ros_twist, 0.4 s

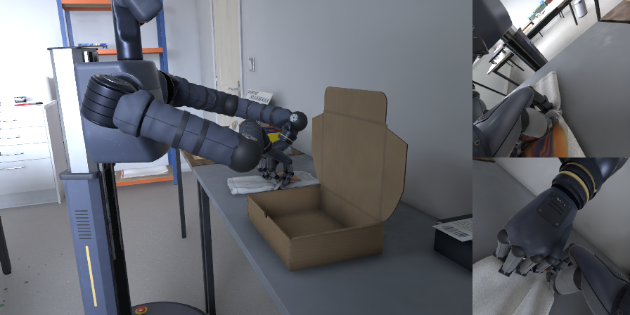R 472 179 25, 0 0 -100, 94 34 0, 0, tips 16 47 120, 19 61 125, 4 60 126, -13 54 122, -28 56 109. L 441 266 23, -1 1 -100, 94 34 0, 2, tips 13 -43 122, 20 -60 125, 4 -60 125, -12 -55 122, -27 -55 109. Base. Camera 419 -1044 433, -7 96 -25, 100 7 -4

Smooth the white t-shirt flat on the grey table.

right_twist: {linear: {x: 0.002, y: -0.001, z: 0.060}, angular: {x: -0.04, y: 0.02, z: -0.02}}
right_gripper: {position: 0.001}
right_thumb: {thumb_x: 0.000, thumb_y: 0.003, thumb_z: -0.001}
right_index: {index_x: 0.000, index_y: 0.000, index_z: 0.000}
right_middle: {middle_x: 0.000, middle_y: 0.000, middle_z: 0.000}
right_ring: {ring_x: 0.000, ring_y: 0.000, ring_z: 0.000}
right_little: {little_x: 0.000, little_y: 0.000, little_z: 0.000}
left_twist: {linear: {x: 0.000, y: -0.002, z: 0.063}, angular: {x: 0.00, y: 0.00, z: 0.00}}
left_gripper: {position: 0.000}
left_thumb: {thumb_x: 0.000, thumb_y: 0.000, thumb_z: 0.000}
left_index: {index_x: 0.000, index_y: 0.000, index_z: 0.000}
left_middle: {middle_x: 0.000, middle_y: 0.000, middle_z: 0.000}
left_ring: {ring_x: 0.000, ring_y: 0.000, ring_z: 0.000}
left_little: {little_x: 0.000, little_y: 0.000, little_z: 0.000}
cmd_vel: {linear: {x: 0.000, y: 0.000}, angular: {z: 0.000}}
